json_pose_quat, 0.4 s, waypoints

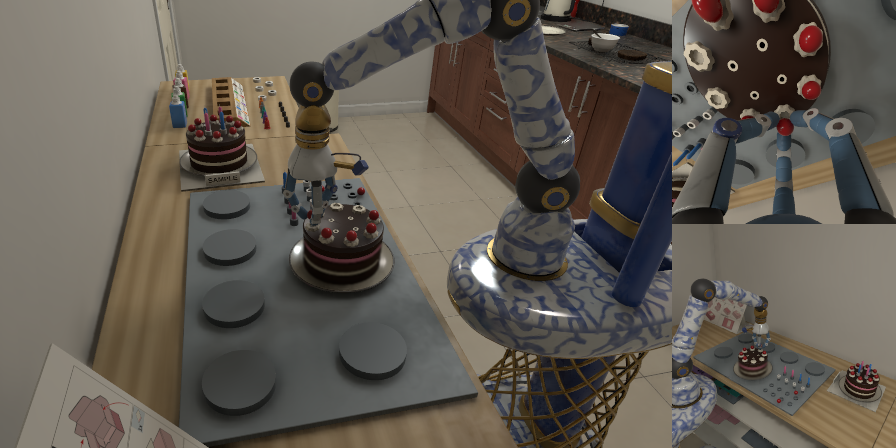R 496 -79 139, 0 -1 -100, 86 51 0, 15, tips 0 -15 145, 15 8 146, -13 8 146. Base. Camera 631 716 645, -19 -82 -55, -98 21 2
{"arm": {"position": [0.496, -0.079, 0.139], "rotation": [0.002, 0.493, 0.870, -0.002], "gripper": 0.015, "thumb": [0.000, -0.015, 0.145], "index": [0.015, 0.008, 0.146], "middle": [-0.013, 0.008, 0.146]}, "base": [0.000, 0.000, 0.000]}

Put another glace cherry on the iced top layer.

{"arm": {"position": [0.497, -0.079, 0.129], "rotation": [0.002, 0.493, 0.870, -0.001], "gripper": 0.017, "thumb": [0.000, -0.016, 0.145], "index": [0.016, 0.009, 0.146], "middle": [-0.015, 0.008, 0.146]}}
